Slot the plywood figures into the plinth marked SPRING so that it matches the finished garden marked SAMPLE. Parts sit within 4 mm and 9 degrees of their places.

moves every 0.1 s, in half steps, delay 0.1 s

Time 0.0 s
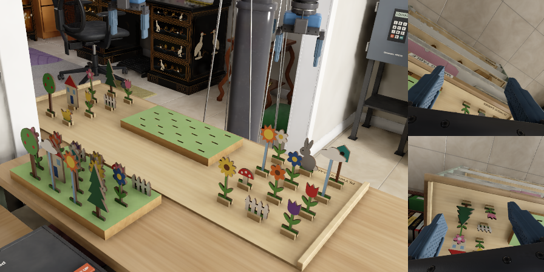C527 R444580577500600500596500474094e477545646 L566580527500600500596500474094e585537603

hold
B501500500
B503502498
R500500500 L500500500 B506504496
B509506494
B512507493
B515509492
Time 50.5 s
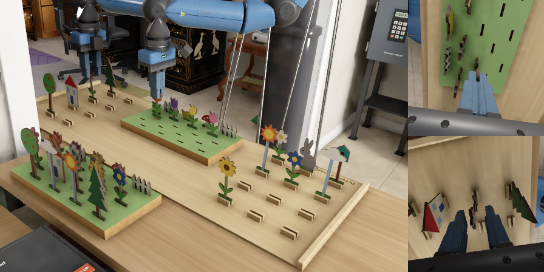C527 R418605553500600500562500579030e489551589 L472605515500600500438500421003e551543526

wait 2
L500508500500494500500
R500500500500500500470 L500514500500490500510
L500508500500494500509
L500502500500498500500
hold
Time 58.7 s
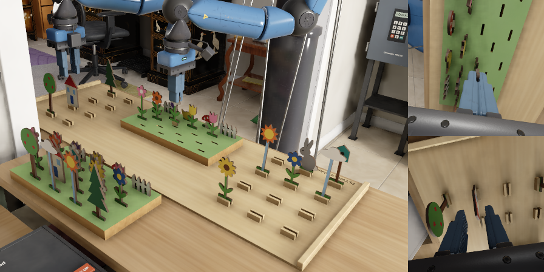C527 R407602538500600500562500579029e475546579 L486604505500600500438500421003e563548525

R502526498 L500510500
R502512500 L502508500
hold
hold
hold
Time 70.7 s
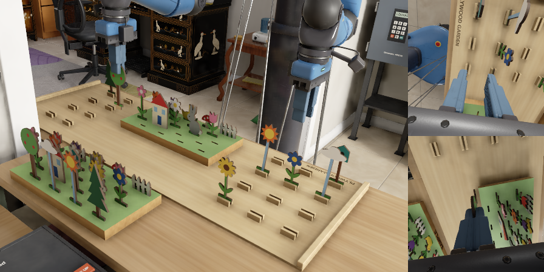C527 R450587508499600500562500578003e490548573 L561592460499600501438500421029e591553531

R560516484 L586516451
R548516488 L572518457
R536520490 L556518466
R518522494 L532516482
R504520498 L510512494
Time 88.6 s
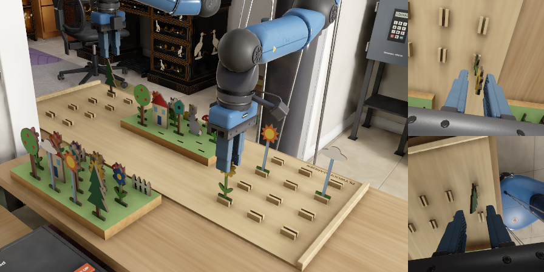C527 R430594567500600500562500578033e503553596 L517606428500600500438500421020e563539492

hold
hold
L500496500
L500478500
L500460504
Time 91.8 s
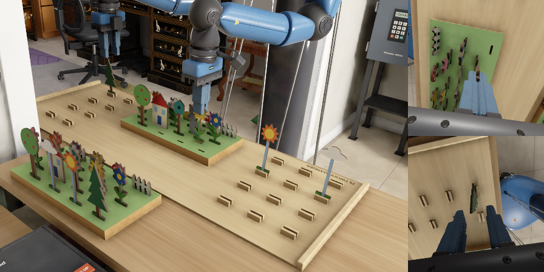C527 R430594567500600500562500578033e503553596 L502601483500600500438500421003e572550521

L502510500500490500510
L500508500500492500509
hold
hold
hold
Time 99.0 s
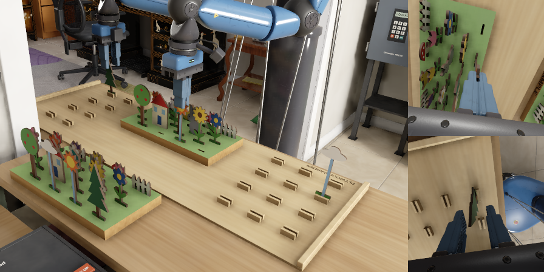C527 R430602567500600500562500578033e504553596 L490598483500600500441500419003e562547518

hold
hold
hold
R500496500 L500494500
R500478500 L502474500
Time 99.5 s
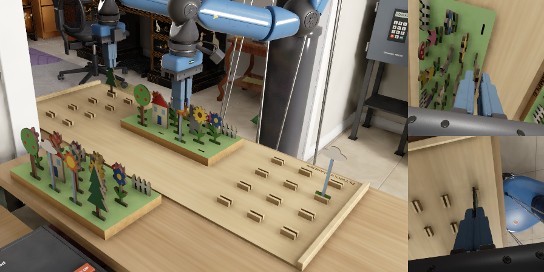C527 R430602567500600500562500578003e504553596 L490599483500600500441500419012e562547518

R502460496 L502452500500498500521
R508456472 L510450494500500500500
R514464446 L520460488
R519470422 L532472482
R523476406 L540478474
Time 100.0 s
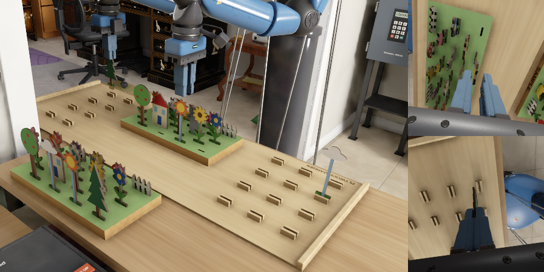C527 R431594561499600500562500578003e502553595 L493588482500600500442500419024e562547517

R525482398 L548484468
R527486396 L556490466500502500500
R531490396 L564496462
R533492396 L570498458498500502500
R537494396 L574500453
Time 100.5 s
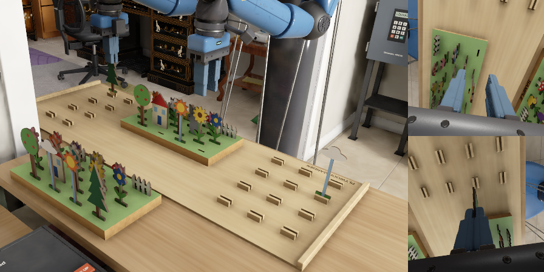C527 R438589534499600501562500578003e495552587 L507585473499600500441500419033e570549517

R539494398 L578502451498502500500
R545496400 L582504451
R551498402 L582506449
R557498408 L582508449
R563498414 L582506447498502498500
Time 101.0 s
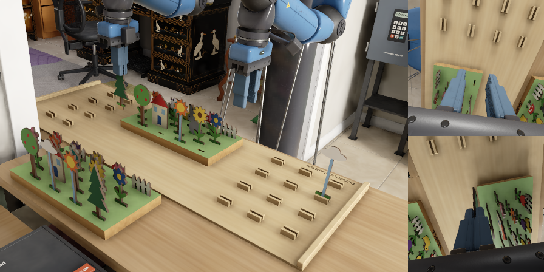C527 R450588506499600501562500578003e491548572 L528585460498600499440498420033e579551518

R569500418 L582506449500502498500
R575500423 L580508451502500496500
R581502427 L576510453502500496500
R586504433 L572510455
R590506441 L566508460
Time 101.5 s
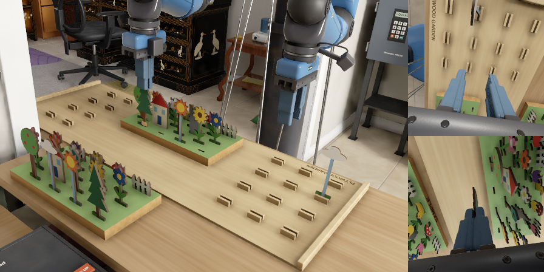C527 R470588483499600500562500578003e494543558 L550588446500600500439500420033e584551515

R594508449 L560510464500502500500
R592512463 L552510468
R588514477 L546512474
R576514497 L536512480
R560514510 L524510484
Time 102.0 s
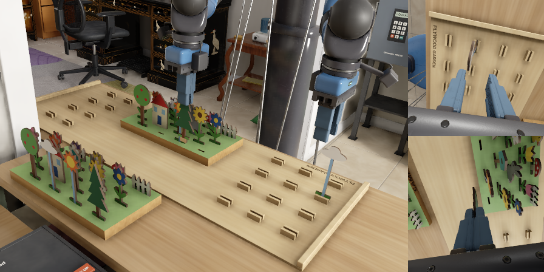C527 R495591471499600500562500578003e502540550 L566591436500600501439500421033e586550511

R532518510 L512510492
R510520504 L504512500
hold
R498504500 L498502500
hold
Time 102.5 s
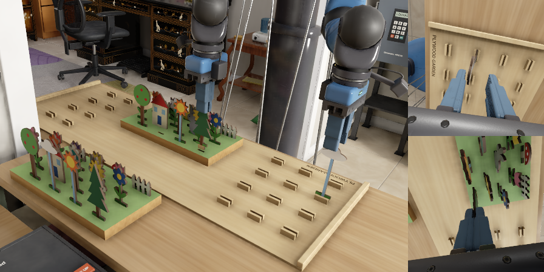C527 R504596472500600500562500578003e505541552 L570594434500600501439500421033e587550510

L500500500500502500500
hold
hold
hold
hold
R500502502 L500516500
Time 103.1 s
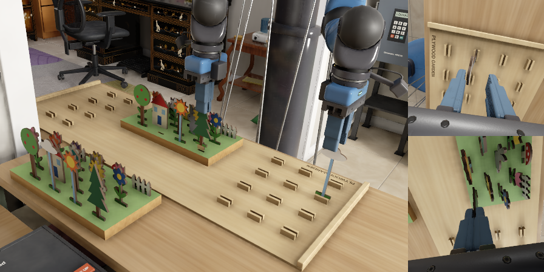C527 R504596472500600500562500578003e505541552 L570594434500600500438500422033e587550510

R500506502 L500534502
R500510502 L500534502
R500512502 L500524502
L500514500
hold
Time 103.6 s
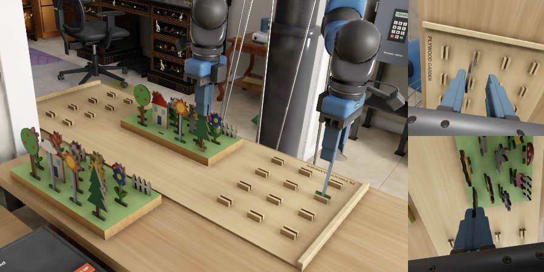C527 R504598473500600500562500578003e505541552 L569601434500600501438500422033e587550511

R500500500
hold
hold
R502506500500494500500
R500512500500490500510 L500498502500500500467
R500510500500494500509
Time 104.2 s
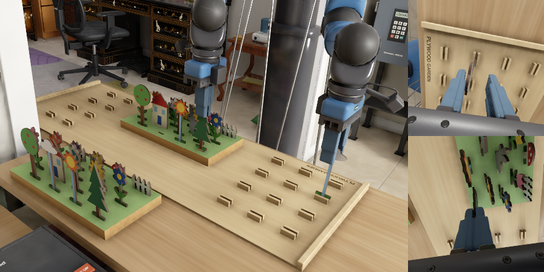C527 R504599473500600500561500580003e505541552 L569601434500600500438500422033e587550511

R500502502500498500500 L500500500
hold
R500502500
hold
hold
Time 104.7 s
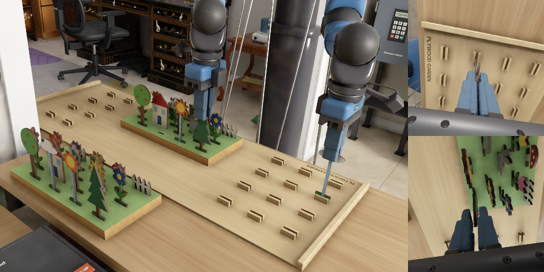C527 R504600473500600500558500581012e505541553 L569601434500600501438500422004e587551511

hold
R500494500 L500496502
R500474500 L500478500
R500452502500500500538 L496460502
R494450506 L474454512
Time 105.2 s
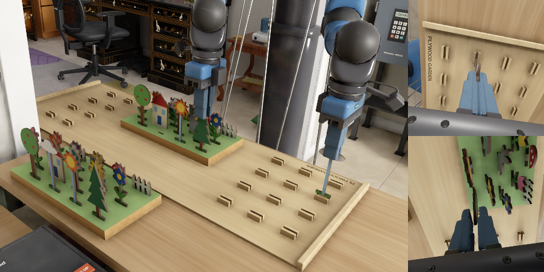C527 R504598473500600500558500581012e505541552 L569600434500600500438500422004e587550511

R488458512 L446460524
R482468516 L422468533500500500500
R478476522 L408474539
R472482526 L402478541
R468486530 L400482543
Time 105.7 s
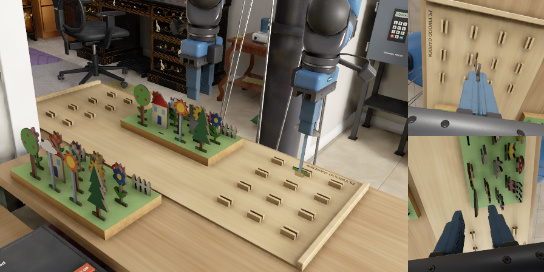C527 R500587476500600500558500581045e504542555 L554589440500600500438500421004e583550512

R464492534 L400488543
R458496538 L402492543
R454498544 L402494545
R452498546 L400496545
R446500550 L400498547
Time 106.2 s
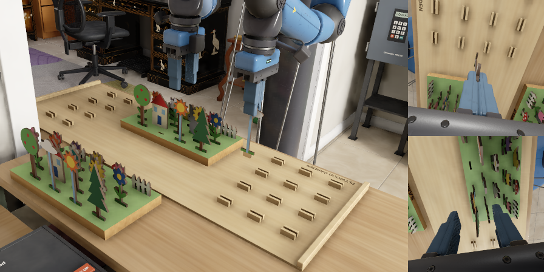C527 R490585486500600500558500581050e501546563 L526586452500600500438500421004e575549512

R442502554 L400500549
R440504556498500500500 L402502551
R438502558496500502500 L404502553
R436502562 L408502557
R432502564 L410504561
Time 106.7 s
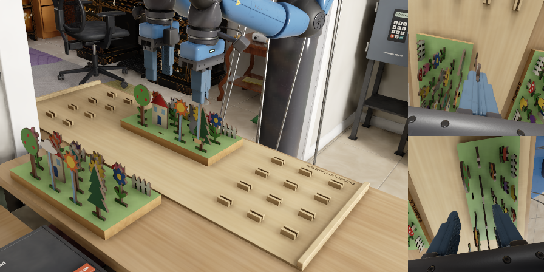C527 R474585501500600498558502581050e498550575 L499587466501600500438500422004e562546511

R430502566 L418508565
R428502569 L426510567
R426502569 L442512566
R426500571502500502500 L462514564
R425500573 L490516556
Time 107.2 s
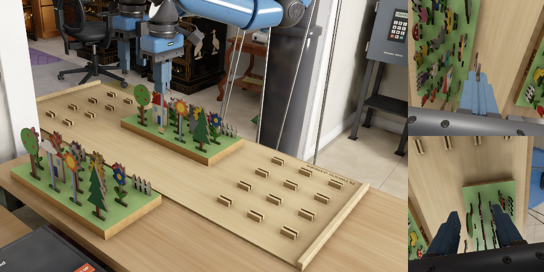C527 R454586520500600498558502581050e497552584 L478589484500600500438500422004e550541515

R425500573 L508518544
R425500573 L510520524
R426500569502500502500 L504518508
R454500540 L500512500
R484500512
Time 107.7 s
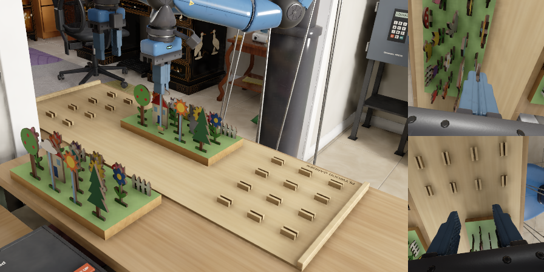C527 R433586539499600498558502581050e494552587 L477594494500600500438500421004e552543519

hold
hold
hold
R500498500
hold
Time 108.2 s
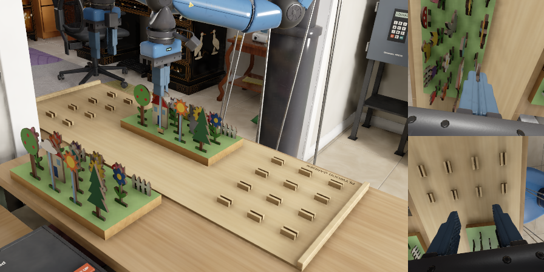C527 R431586541498600499558502581050e493552588 L477595493500600500438500421004e552543519

R498498500
hold
hold
L502498502
hold
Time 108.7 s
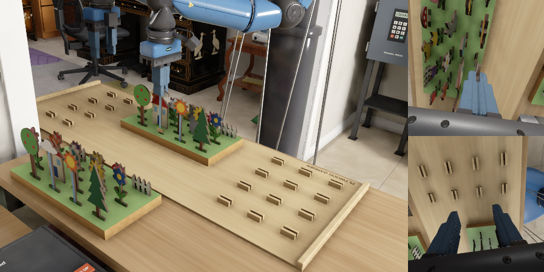C527 R431586541498600499558502581050e493552587 L477595493500600500438500421004e552543519

hold
L500502502
L500504502
L500506502
L502508500
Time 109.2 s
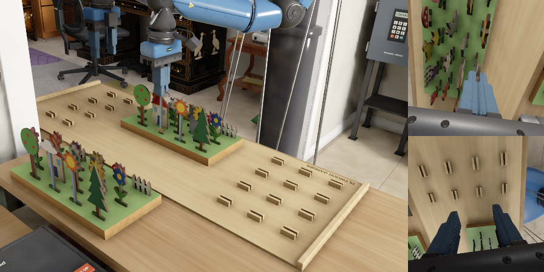C527 R431586541498600499558502581050e493552587 L477595494500600500438500422004e553543519

L502510500
L500508500
hold
hold
hold
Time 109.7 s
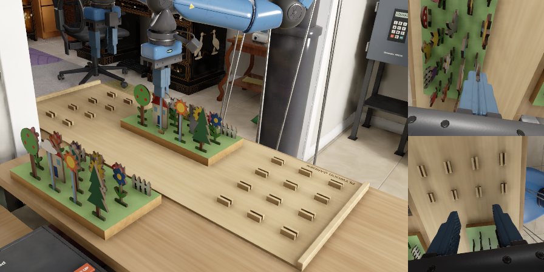C527 R431586541498600499558502581050e493552587 L477596494500600500438500421004e553543519

hold
hold
hold
hold
hold
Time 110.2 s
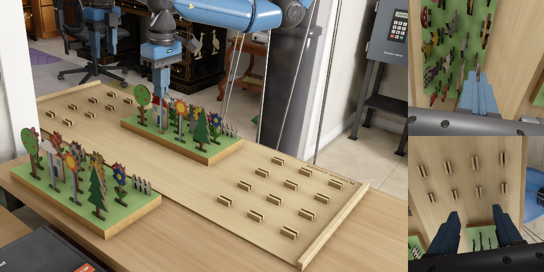C527 R431586541498600499558502581050e493552587 L477596494500600500438500421004e553543519

L500500500
L500494500
hold
hold
L500504500
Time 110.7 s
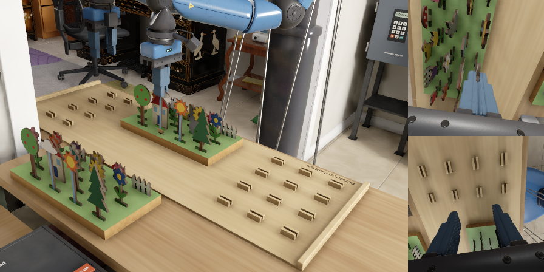C527 R431586541499600499558502581050e493552587 L477595494500600500438500422004e553543519

L500512500
hold
hold
L500500500
hold
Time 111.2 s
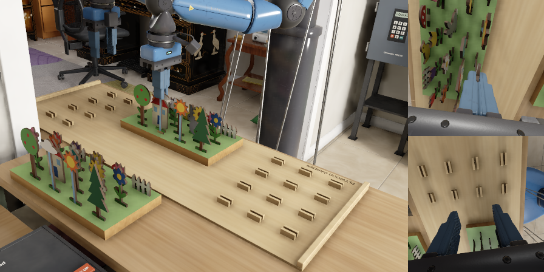C527 R431586541498600499558502581050e493552587 L477597494500600500438500421004e553543519

hold
hold
hold
L500508500500494500500
L500514500500490500510
L500510500500494500509
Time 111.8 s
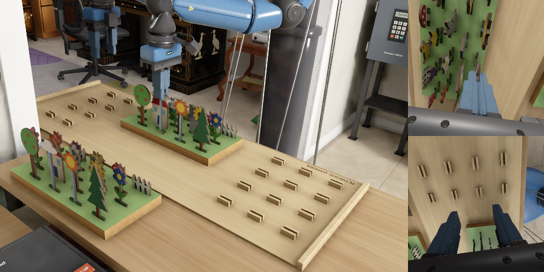C527 R431586541498600499558502581050e493552587 L477598494500600500439500420004e553543519

L500502500500498500500
hold
hold
hold
L500496500
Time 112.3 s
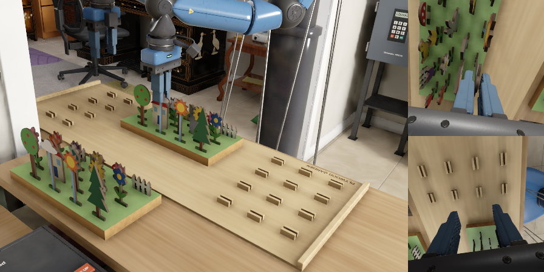C527 R431586541498600499558502581050e493552587 L477599494500600500442500419013e553543519

L502474500
L502452498500500500538
L512450494
L524460488
L536470480
